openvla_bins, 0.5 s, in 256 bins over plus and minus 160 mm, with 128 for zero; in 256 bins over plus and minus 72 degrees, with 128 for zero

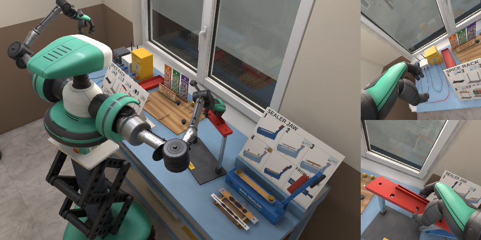R 155 -30 1540, -11 59 80, 88 -32 35, 45, tips 15 17 124, 24 76 125, 6 76 125, -10 43 56, -22 42 51. L -535 -494 1805, -5 75 66, -59 51 -63, 44, tips 15 -17 125, 24 -76 125, 6 -76 125, -10 -40 66, -21 -39 59. Base. Camera 1317, 4 -75 -66

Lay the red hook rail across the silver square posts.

128 135 134 126 128 127 79 128 128 128 128 128 128 128 128 128 128 128 128 128 128 128 128 128 128 128 128 128 116 128 128 128 128 128 128 128 128 128 128 128 128 128 128 128 128 128 128
